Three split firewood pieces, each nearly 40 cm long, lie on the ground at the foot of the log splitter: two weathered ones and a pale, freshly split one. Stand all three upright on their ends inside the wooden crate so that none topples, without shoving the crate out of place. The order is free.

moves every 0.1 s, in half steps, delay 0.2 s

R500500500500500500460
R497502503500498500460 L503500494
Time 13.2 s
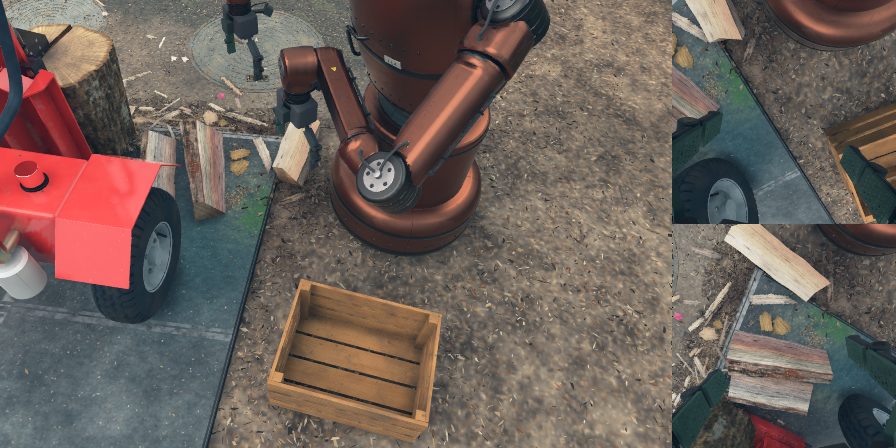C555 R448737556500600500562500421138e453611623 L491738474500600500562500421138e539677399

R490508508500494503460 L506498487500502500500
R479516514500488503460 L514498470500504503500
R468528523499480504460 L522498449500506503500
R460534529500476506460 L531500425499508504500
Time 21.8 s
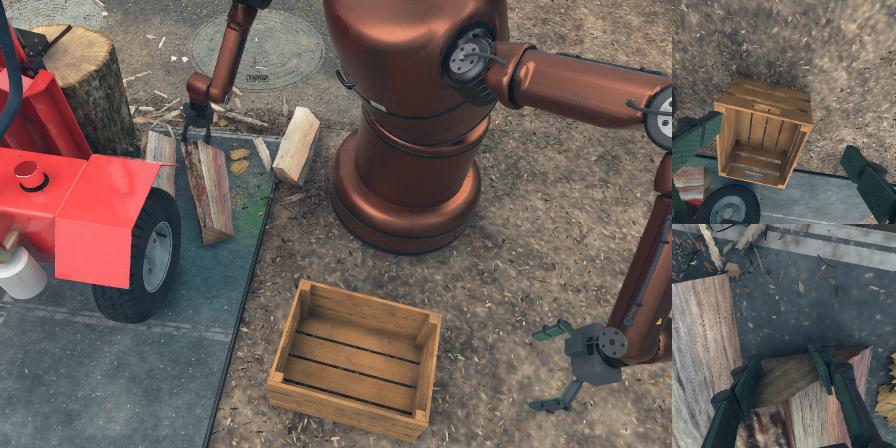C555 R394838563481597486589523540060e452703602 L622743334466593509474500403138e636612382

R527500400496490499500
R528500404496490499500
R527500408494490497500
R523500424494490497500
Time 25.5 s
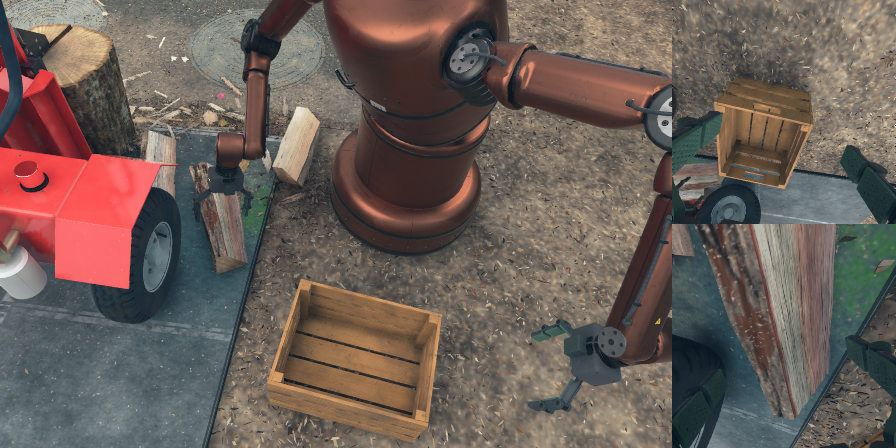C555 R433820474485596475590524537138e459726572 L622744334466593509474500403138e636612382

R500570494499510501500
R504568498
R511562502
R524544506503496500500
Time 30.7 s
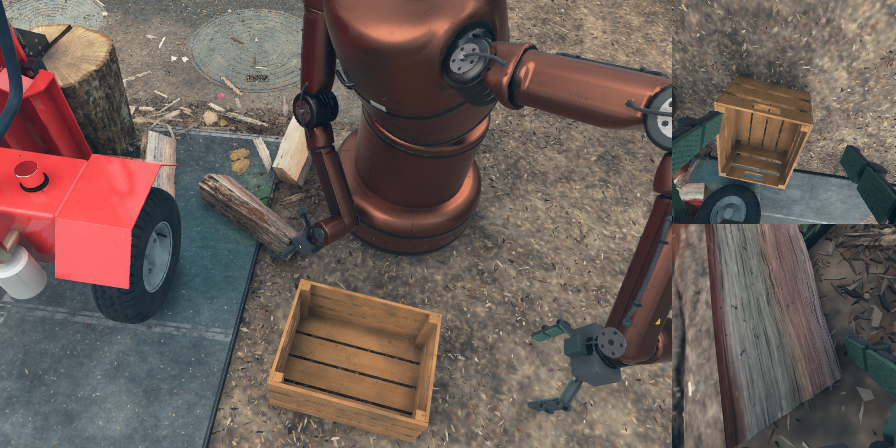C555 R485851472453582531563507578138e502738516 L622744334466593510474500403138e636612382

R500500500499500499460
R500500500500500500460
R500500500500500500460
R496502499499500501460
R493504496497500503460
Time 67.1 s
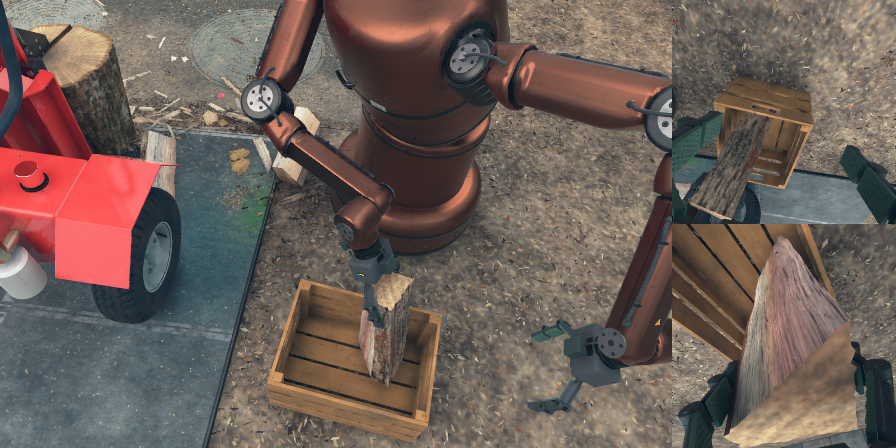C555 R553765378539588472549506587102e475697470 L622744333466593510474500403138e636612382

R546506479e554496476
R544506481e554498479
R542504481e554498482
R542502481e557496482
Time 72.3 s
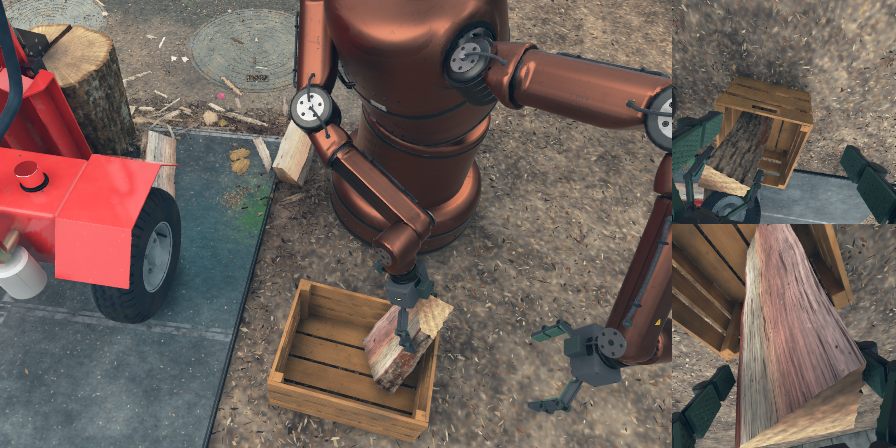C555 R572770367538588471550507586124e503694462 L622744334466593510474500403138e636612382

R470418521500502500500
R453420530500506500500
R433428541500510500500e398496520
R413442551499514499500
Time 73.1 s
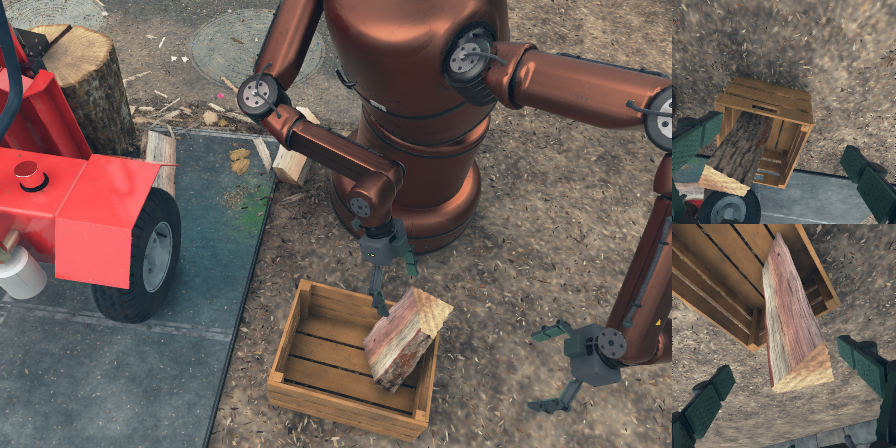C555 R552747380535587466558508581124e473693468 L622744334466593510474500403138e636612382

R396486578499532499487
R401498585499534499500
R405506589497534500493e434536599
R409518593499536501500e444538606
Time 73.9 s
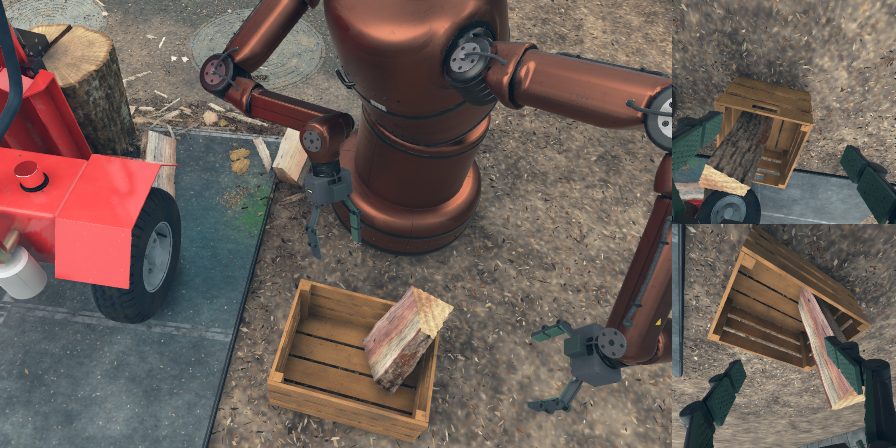C555 R517746409518585451586511550098e445706502 L622744334465593510474500403138e636612382

R420542597497538500491
R421542596497540500500
R419544594497540500492
R416540592497542500500
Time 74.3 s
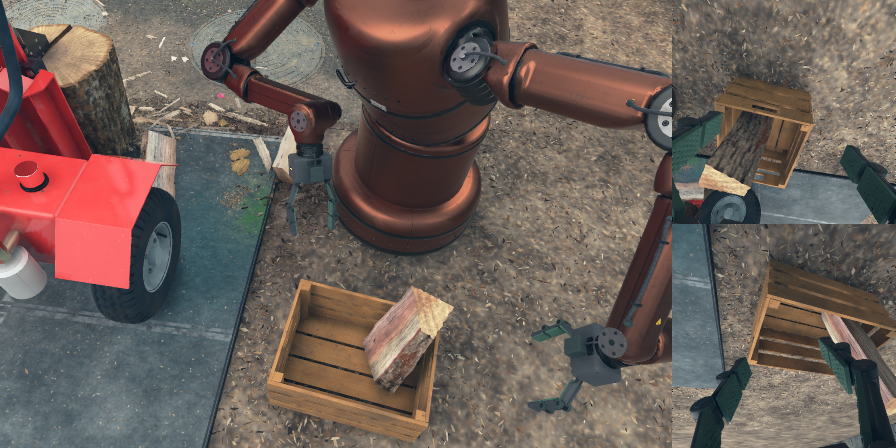C555 R502753427507584446595511529085e441713525 L622744334466593510474500403138e636612382

R415538590496542502500e510510628
R415536587496544502500e514504621
R418536584494544500500e519500615
R417538582494546500500e525498609
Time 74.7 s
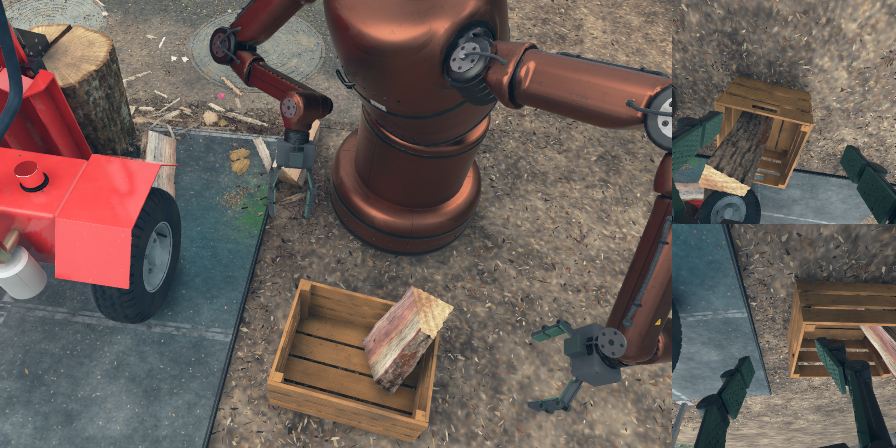C555 R487760443493583445599511503080e442717550 L622744334466593510474500403138e636612382

R417538582496546502500
R420540582497544500500
R422540580497544500500
R422542580494544500500e531486582
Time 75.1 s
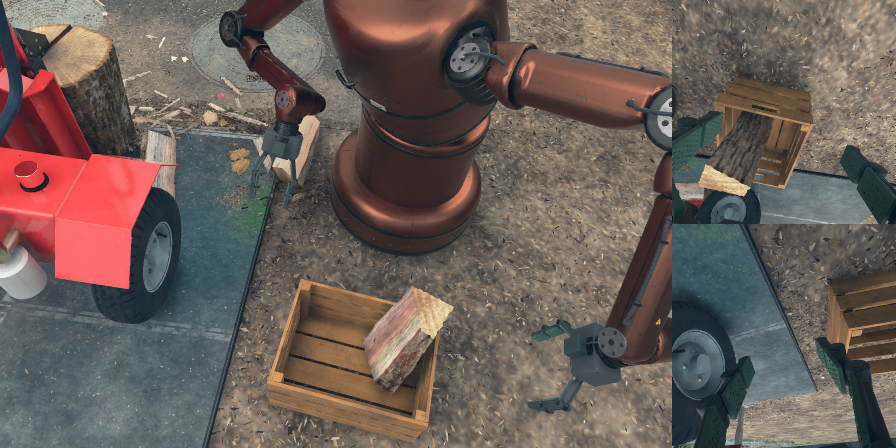C555 R472767458478581446596510475080e446717570 L622743334466593510474500403138e636612382

R422542580494544500500e530484574
R417544582496544502500e529482567
R416542580496544502500e530486560
R413544580496546502500e528486553
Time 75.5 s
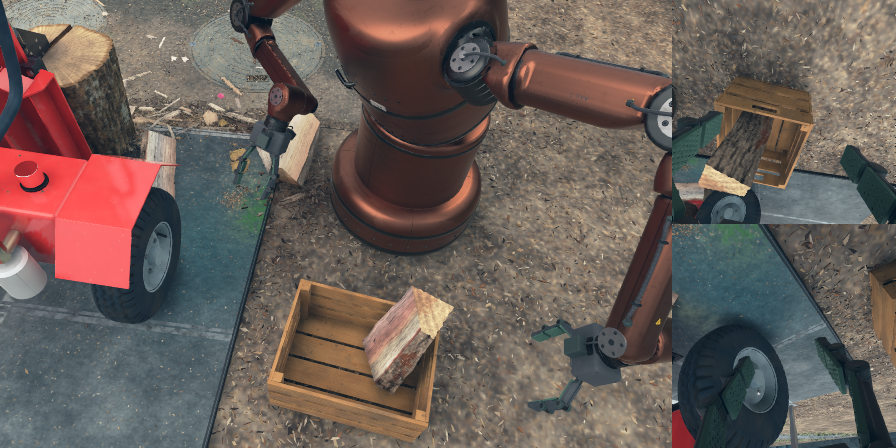C555 R458774473464580452586508450080e451714585 L622744334466593510474500403138e636612382

R412546579494546500500e523486546
R407544578494544500500
R403544577497542500500
R400542574497538500500
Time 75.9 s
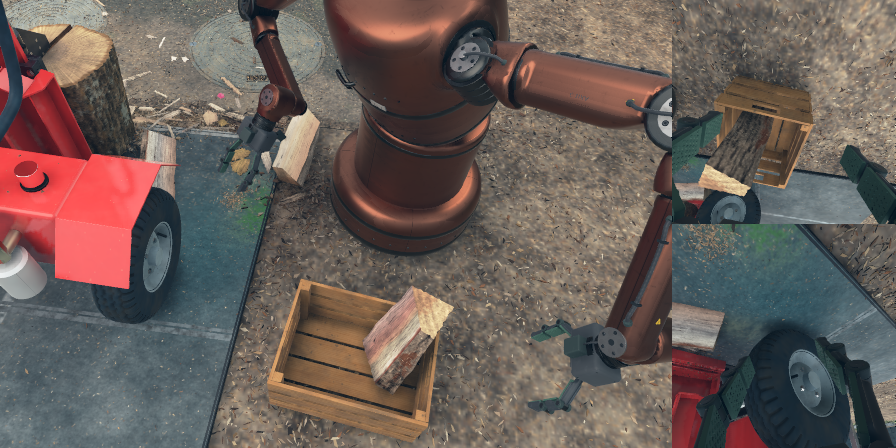C555 R442783487452579462569506427080e456711595 L622743334466593509474500403138e636612382

R398542570497536500500e505488518
R397540568497534500500e499486513
R391538563497532500500e493488505
R389536559497530500500e492492500
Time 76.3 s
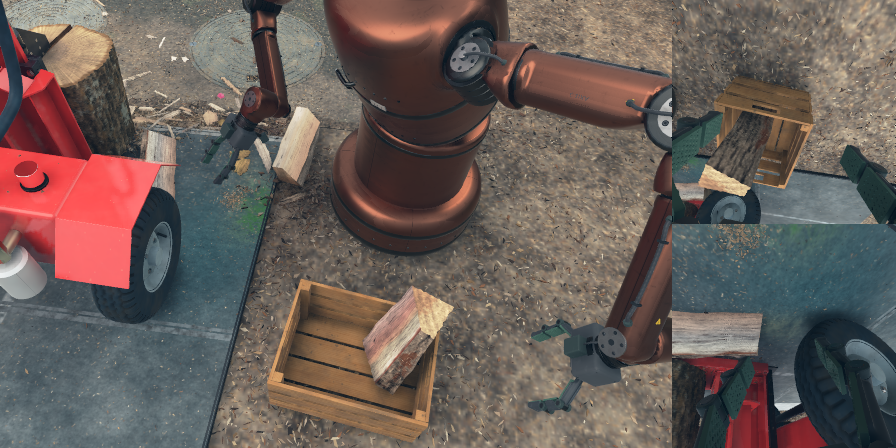C555 R424791500444578472549504413080e458709601 L622743334466593509474500403138e636612382

R389538556497526500500e488496495
R388536552497524500500e485498489
R386534551499522501500e484500485
R385532549499522501500e482502478
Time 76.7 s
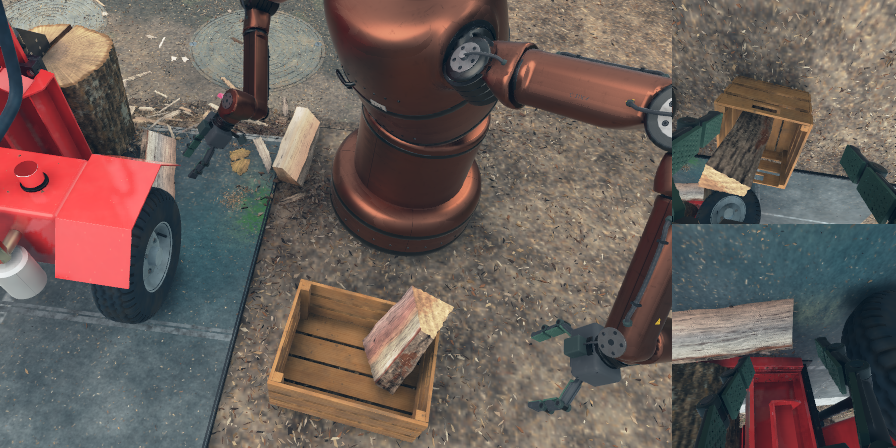C555 R404798511440578481533503406080e457707601 L622744334466593510474500403138e636612382

R386534548497522500500e480506474
R386532548497522500500e482508470
R390532546497520500500e480510466
R404526543499518501500
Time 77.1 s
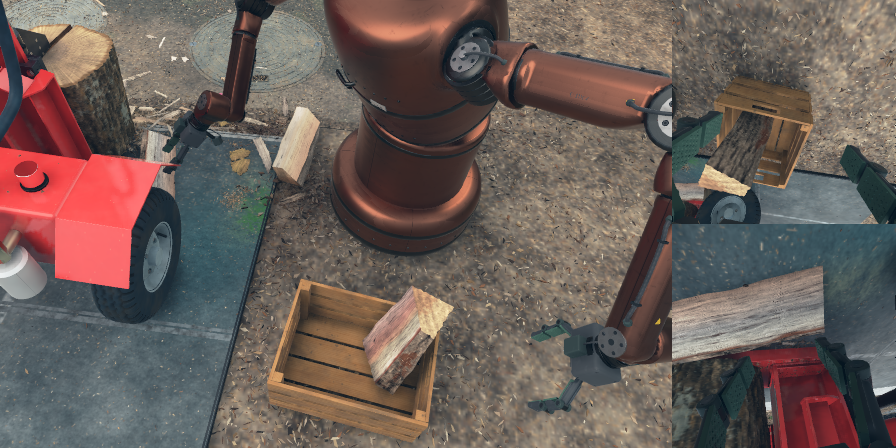C555 R383804520438578489520501402080e454707598 L622743334466593509474500403138e636612382

R421522536500516500500
R446516524500512500500
R465510514500508500500
R483504509
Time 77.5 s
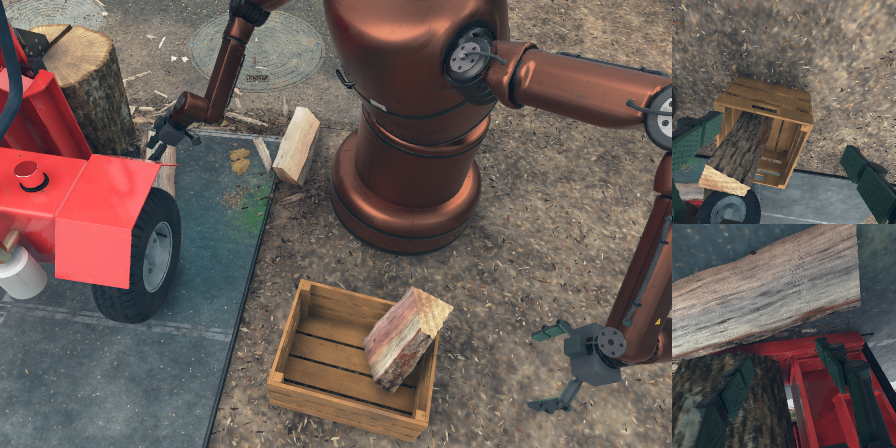C555 R366809527437578495509500400080e451709592 L622744334466593510474500403138e636612382

hold
hold
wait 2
R500500500
R501502499
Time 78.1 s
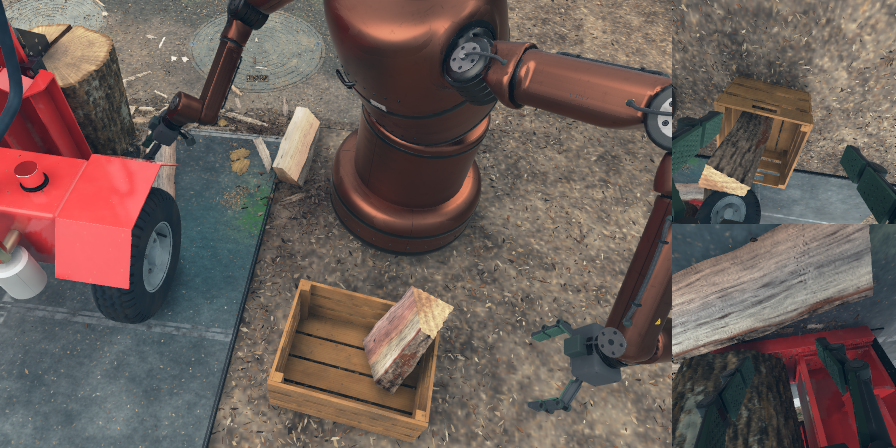C555 R363810529437578496506500400080e450710589 L622744334466593509474500403138e636612382

hold
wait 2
R496506499
R490512499499498499500
R479526500499494499500
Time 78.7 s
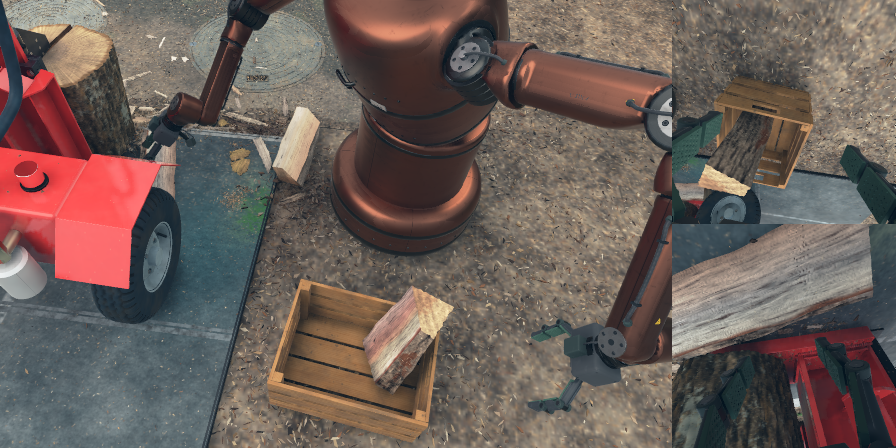C555 R363810528437578496506500400080e450710589 L622743334466593509474500403138e636612382

R470538500500492500500
R463550499500490500500
R459552498501490499500
R459550498500490497500
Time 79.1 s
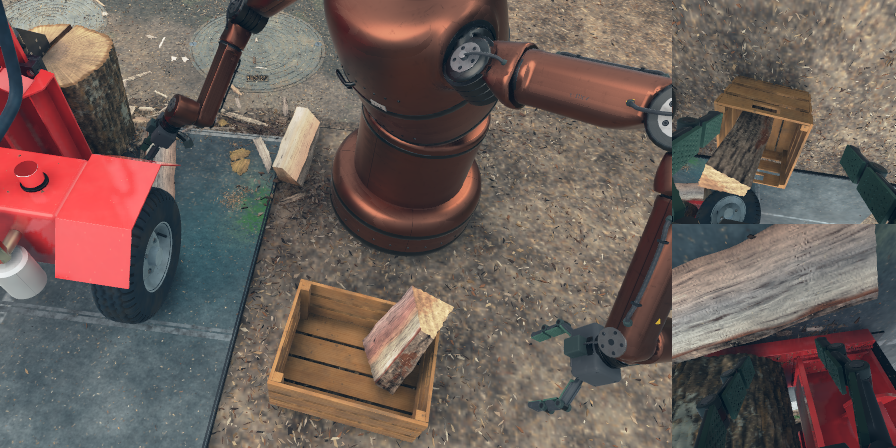C555 R360815528438578494509500400080e450712586 L622743334466593509474500403138e636612382

R464546497500490497500
R473536500
R483524498500494500500
R500514494500494500500
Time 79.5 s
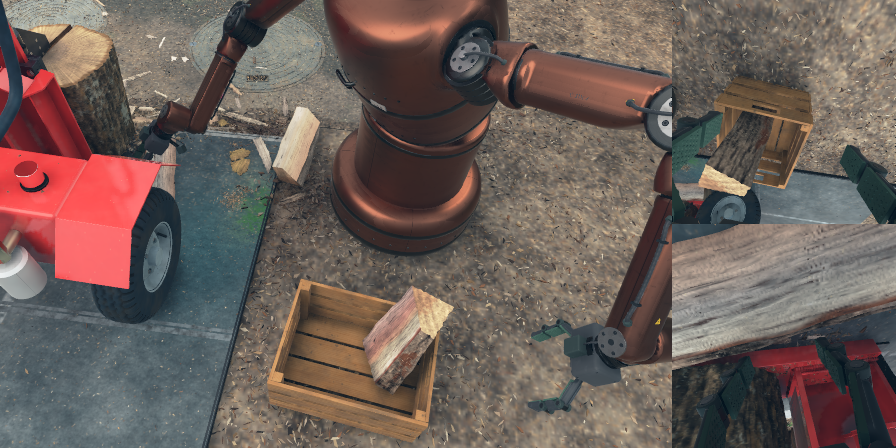C555 R353824528439579491515500401080e448717575 L622744334466593510474500403138e636612382

R515508492500490500500
R532506486500486500500e508500521
R542508484500482500500e513500531
R560514479501476499500e514498535
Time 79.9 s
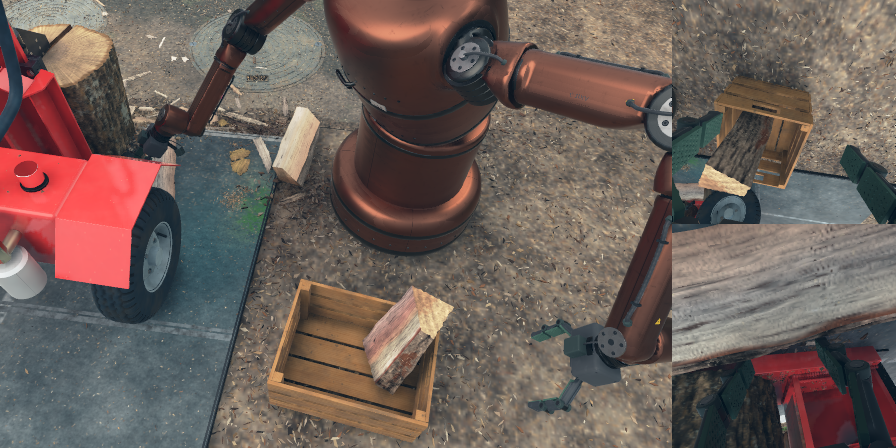C555 R352828527440579488520500402080e449719571 L622743334466593510474500403138e636612382

R568516478501472496500e512494538
R578516477505466491500e496478540
R588518478508462485500
R595518481509458484500
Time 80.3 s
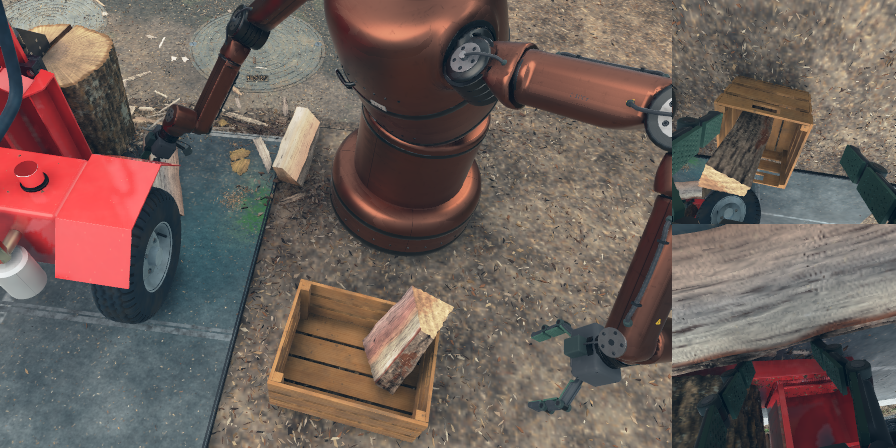C555 R359828523441578480531499405079e451718577 L622744334466593510474500403138e636612382

R600518488511456483500
R600516497511454485500
R601516502511456488500
R601516511511458491500
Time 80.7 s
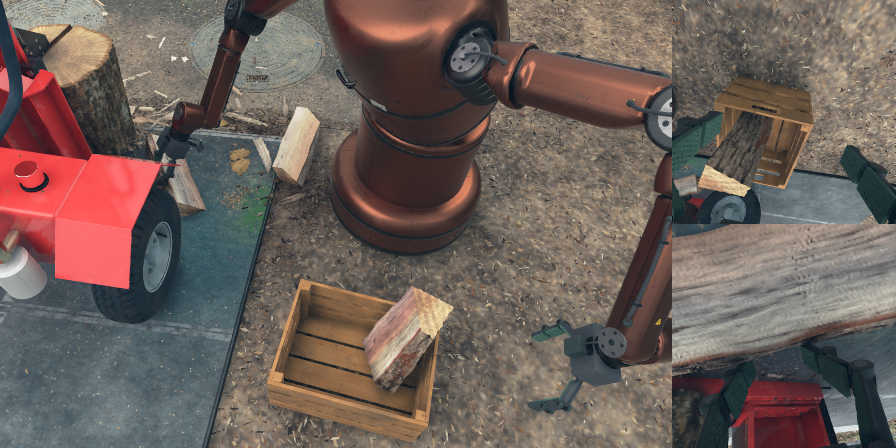C555 R373829519453583471552499415077e447711584 L622744334466593509474500403138e636612382

R600514515510460492500
R596514520508462494500
R589512521507466493500
R570510518505474494500
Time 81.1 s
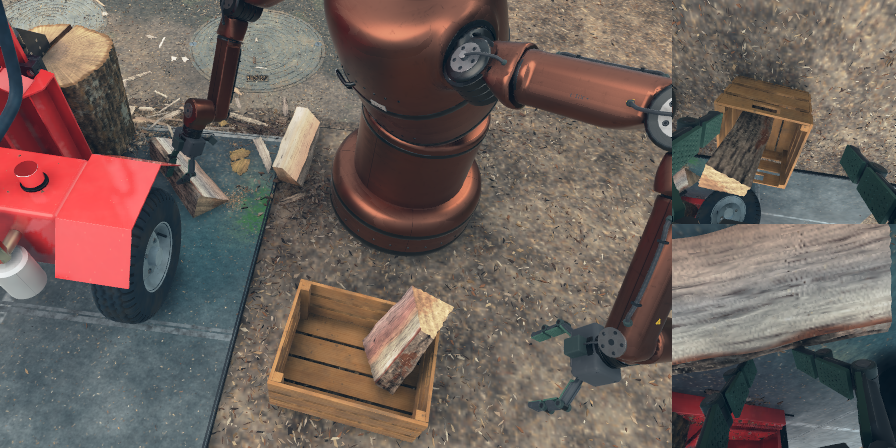C555 R389830520466588465572500431075e444705589 L622744334466593510474500403138e636612382

R550506513504482496489
R533502514
R516490512
R499468513
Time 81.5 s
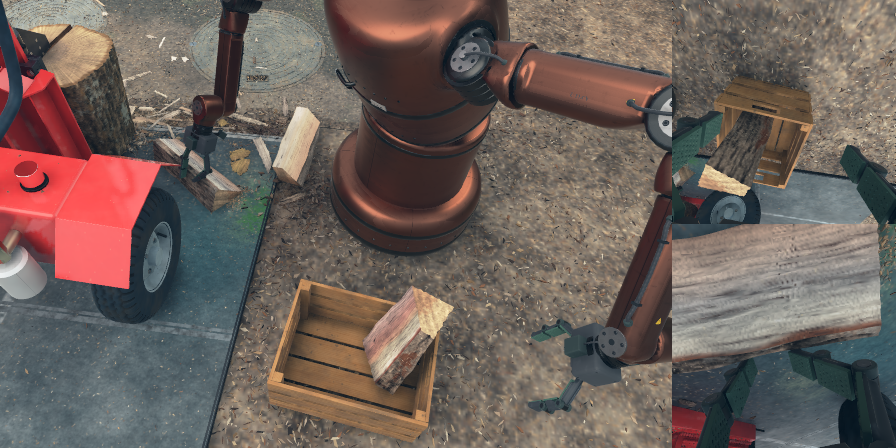C555 R401830521475589463583500444074e444701593 L622744334466593509474500403138e636612382

R486446512501498501492
R473428518504488504500
R462426527510478507492
R459444542516468509500
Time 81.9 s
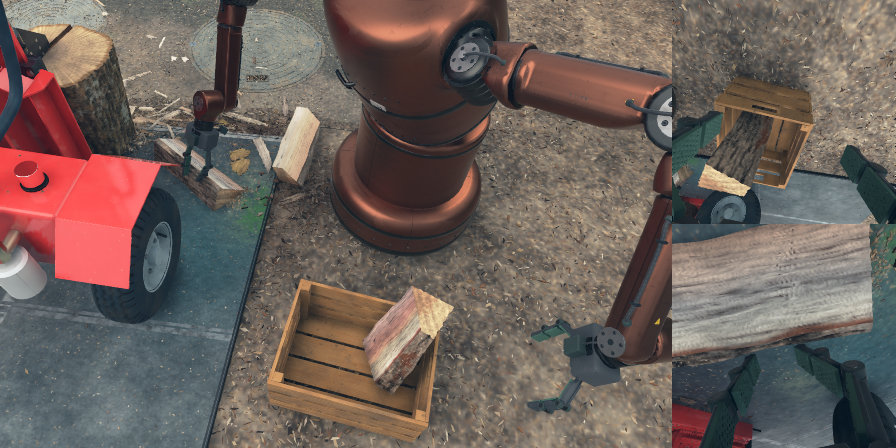C555 R401826523476590463583500445063e442696595 L622743334466593510474500403138e636612382

R462460544519462509496 L500500500
R467476548519460509500
R467482548519460509497
R468490550519460509500
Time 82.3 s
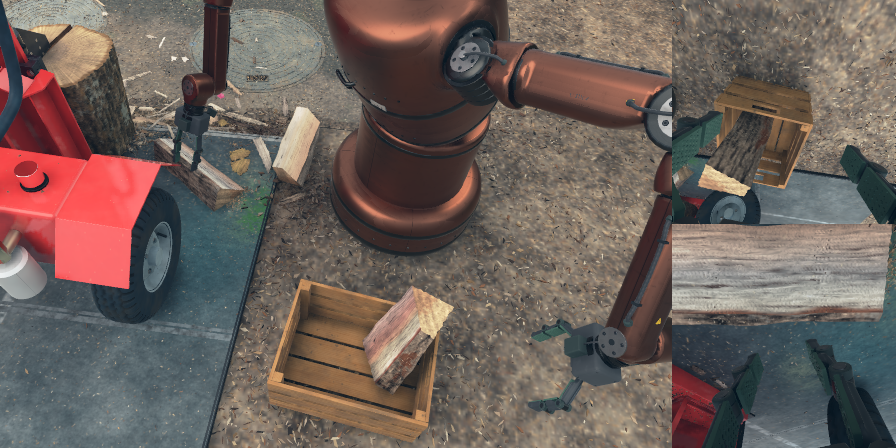C555 R395815529477591467591508460056e434682596 L622743334466593509474500403138e636612382

R468492547519460512496
R468494547519462512500
R471494547519462512497
R470496545519462509500
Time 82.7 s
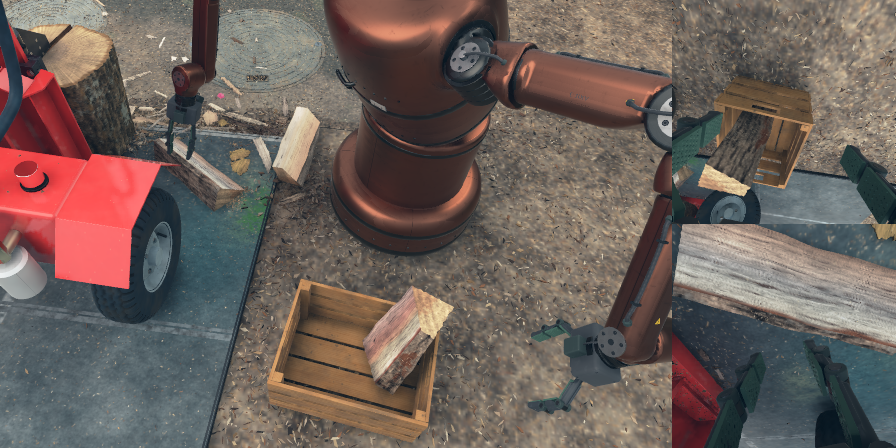C555 R389812537479594472597518486049e429674593 L622743334466593509474500403138e636612382

R470498545519460509497
R465498544517460511500
R464500546519460512497
R460502547519462512500
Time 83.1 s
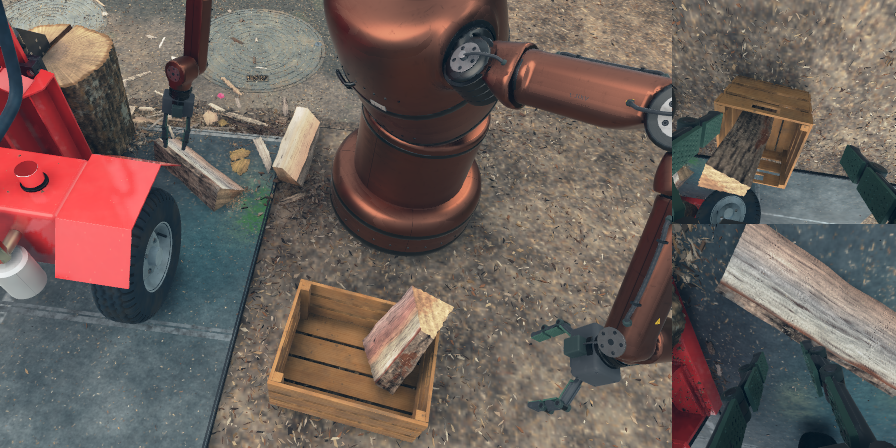C555 R383812546479595478596524512043e427671591 L622743334466593509474500403138e636612382

R460506550520462510497
R454510553519462509500
R453514555517460511497
R449518559519460512500
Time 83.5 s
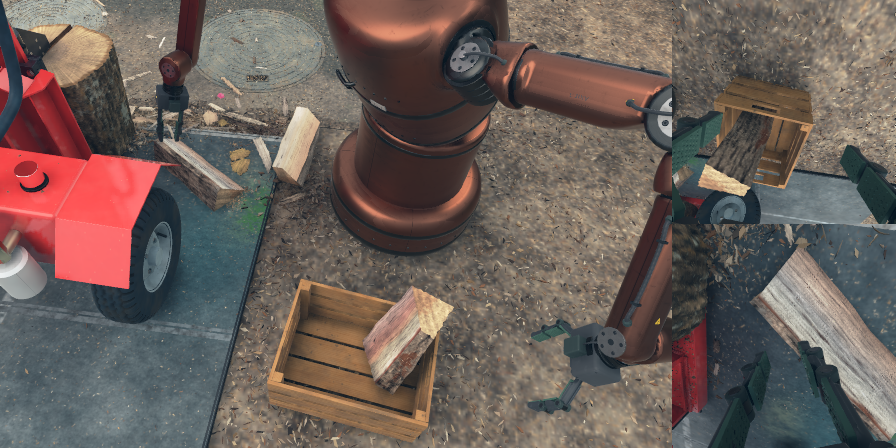C555 R376812554477596483588528538037e426671589 L622744334466593509474500403138e636612382

R449520562519460512497
R446518559519462512500e522550506
R452518556517466511500e523552505
R462514544513472509500e520542502
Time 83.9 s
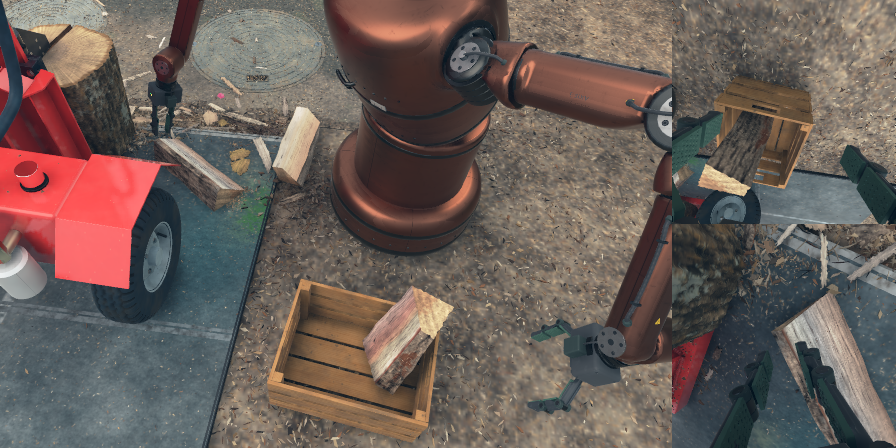C555 R367815564474596488573527562031e428677589 L622743334466593510474500403138e636612382

R475508531510480507500e514528499
R487502515e507514498
Re503506500
hold
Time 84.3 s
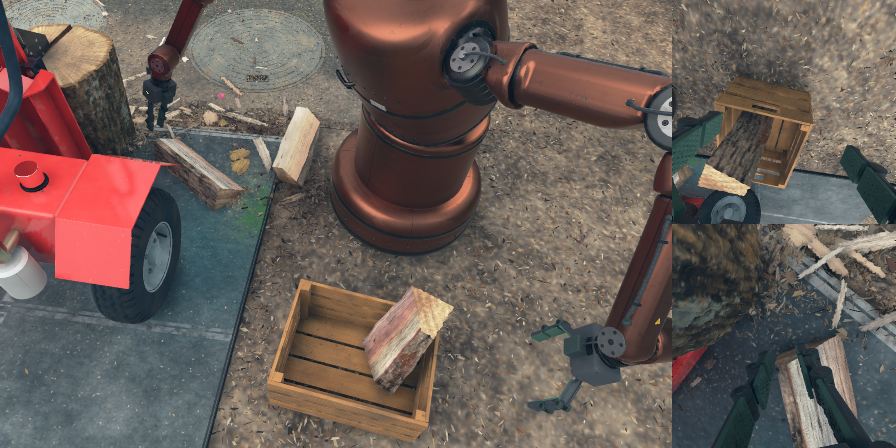C555 R360818573471595492559525577031e431685590 L622743334466593509474500403138e636612382

hold
hold
R494508500
R489520501
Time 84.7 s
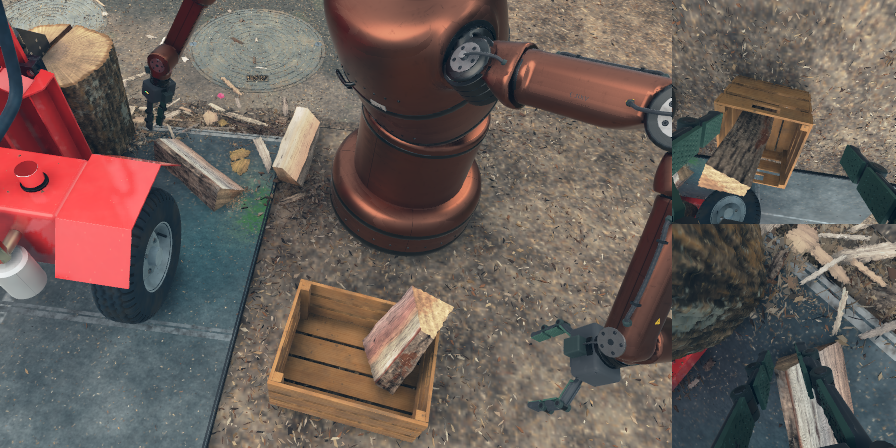C555 R359818574471595492558524578031e432685590 L622744334466593510474500403138e636612382

R482540502501500501500
R475552504
R480558504
R487554502500500503500
